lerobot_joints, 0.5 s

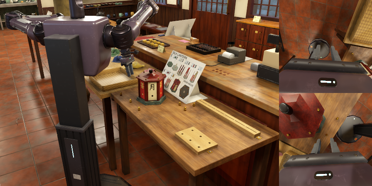R joints 112 14 -130 101 -65 16 -90, 446 -116 217, -4 -20 -98, -99 15 1, 32. L joints 123 72 -124 114 -84 8 1, 413 350 295, 0 -1 -100, 78 -63 0, 36. Torso joints 833. Base. Camera -1116 -697 826, 86 29 -41, 30 -95 -4
{"right_j1.pos": 112.4, "right_j2.pos": 13.6, "right_j3.pos": -129.5, "right_j4.pos": 101.4, "right_j5.pos": -64.9, "right_j6.pos": 15.7, "right_j7.pos": -89.6, "right_grip.pos": 29, "left_j1.pos": 123.2, "left_j2.pos": 71.8, "left_j3.pos": -123.5, "left_j4.pos": 114.2, "left_j5.pos": -84.1, "left_j6.pos": 8.5, "left_j7.pos": 1.1, "left_grip.pos": 33, "t1.pos": 832.9, "forward.pos": 0.0, "left.pos": 0.0, "turn_left.pos": 0.0}

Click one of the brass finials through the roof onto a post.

{"right_j1.pos": 96.3, "right_j2.pos": 9.6, "right_j3.pos": -130.7, "right_j4.pos": 92.9, "right_j5.pos": -60.8, "right_j6.pos": 1.5, "right_j7.pos": -104.9, "right_grip.pos": 29, "left_j1.pos": 122.8, "left_j2.pos": 71.8, "left_j3.pos": -123.9, "left_j4.pos": 114.2, "left_j5.pos": -83.4, "left_j6.pos": 8.1, "left_j7.pos": 1.2, "left_grip.pos": 33, "t1.pos": 837.3, "forward.pos": 0.0, "left.pos": -0.1, "turn_left.pos": 0.0}
